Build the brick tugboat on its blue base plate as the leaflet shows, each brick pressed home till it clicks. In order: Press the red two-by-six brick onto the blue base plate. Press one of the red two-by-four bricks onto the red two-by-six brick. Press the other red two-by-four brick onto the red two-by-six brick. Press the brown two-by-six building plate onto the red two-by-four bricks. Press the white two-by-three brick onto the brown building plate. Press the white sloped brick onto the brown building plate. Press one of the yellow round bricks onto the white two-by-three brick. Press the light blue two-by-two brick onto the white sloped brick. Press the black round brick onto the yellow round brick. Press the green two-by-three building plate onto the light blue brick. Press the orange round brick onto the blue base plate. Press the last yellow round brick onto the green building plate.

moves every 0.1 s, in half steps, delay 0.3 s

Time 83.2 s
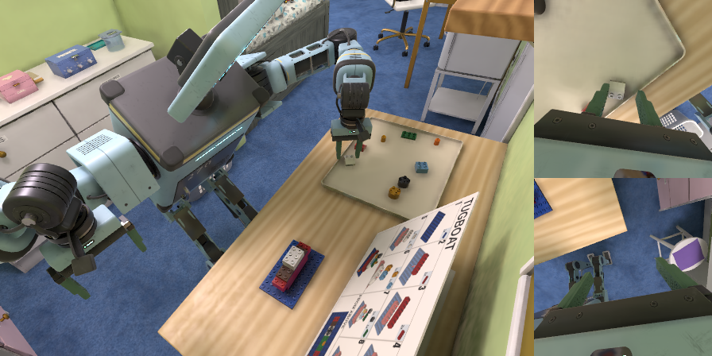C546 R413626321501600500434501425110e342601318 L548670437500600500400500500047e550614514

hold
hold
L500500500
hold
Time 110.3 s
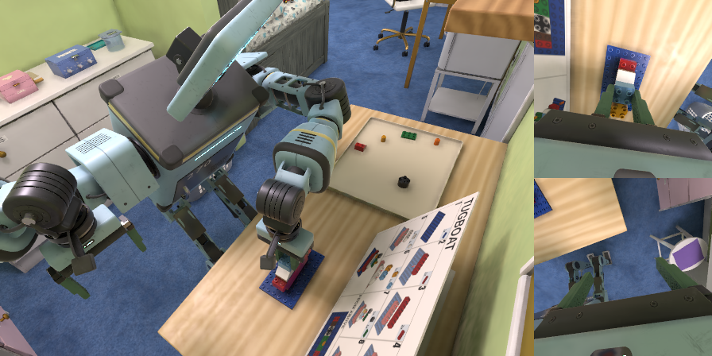C546 R413626321501600500434501425110e342601318 L495660339500600500418500557030e525603410

L500500500
hold
hold
L500500500502500499517
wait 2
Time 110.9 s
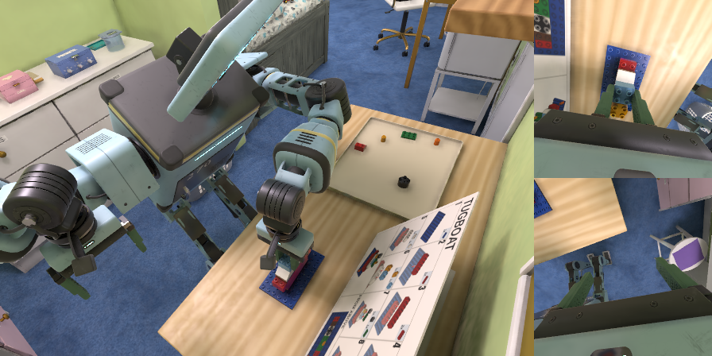C546 R413626321501600500434501425110e342601318 L495660339500600500418500557030e525603410

hold
L500490500
L500472500
L514458510500502500500
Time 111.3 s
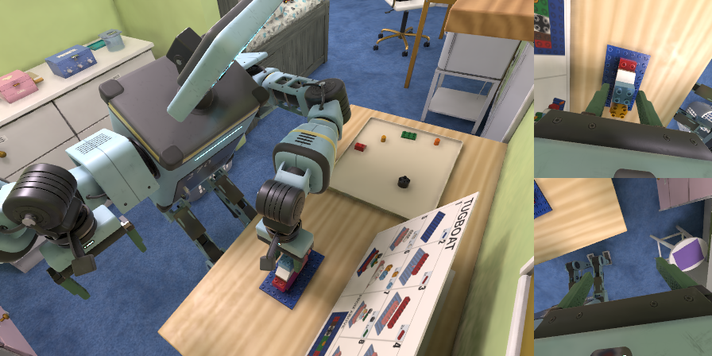C546 R413626321501600500434501425110e342601318 L495660339500600501418500557047e525603410

L535454529500504500500
L559464546500508500500
L577484561500512500500
L587500568501514502500
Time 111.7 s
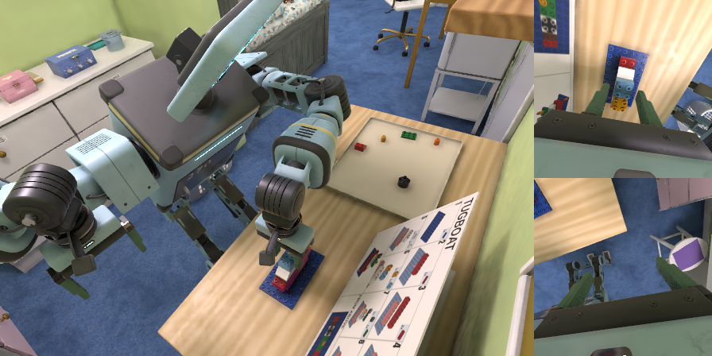C546 R413626321501600500434501425110e342601318 L497654341500600501419500558047e528599413

L590510570501514502500e564502580
L588516570500514500500e558508580
L586518571500514500500e551512580
L586520571500514500500
